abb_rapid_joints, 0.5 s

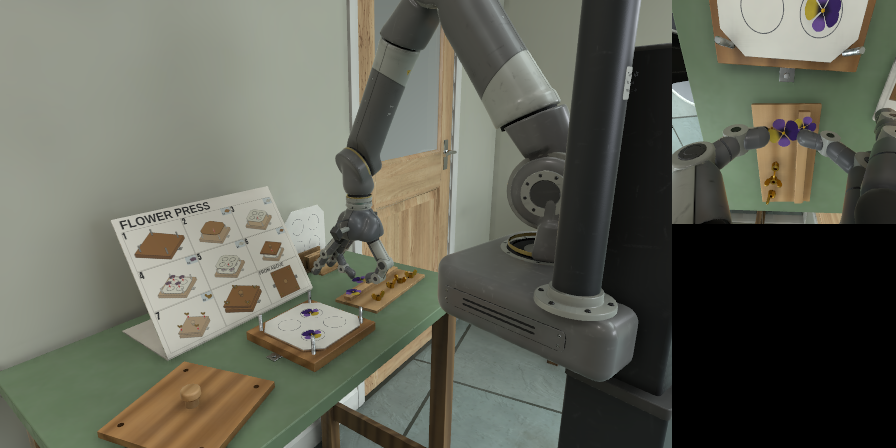R joints -16 25 -8 127 -1 33 -21, 472 67 871, 0 0 -100, 97 26 0, 32, tips 0 -29 158, 30 115 165, 0 26 160, -30 118 163. Torso joints 753. Base. Camera -293 671 1279, 79 -55 -27, -58 -81 -3
MoveAbsJ [-16.3,24.6,-7.9,127.3,-1.4,32.8,-20.6], vmax, fine, tool0;
g_MoveTo 31.6;
Set_thumb [0.0,-29.1,158.0];
Set_index [30.3,115.5,164.5];
Set_middle [0.0,25.8,160.3];
Set_ring [-30.3,118.1,162.8];
Set_torso [753.2];
Set_base [0.0,0.0,0.0];

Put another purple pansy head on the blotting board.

MoveAbsJ [-35.2,23.2,-10.9,130.5,1.8,31.4,8.7], vmax, fine, tool0;
g_MoveTo 28.2;
Set_thumb [0.0,-28.3,157.1];
Set_index [30.3,116.0,163.7];
Set_middle [0.0,24.1,159.0];
Set_ring [-30.3,120.1,161.5];
Set_base [-0.1,0.0,0.0];
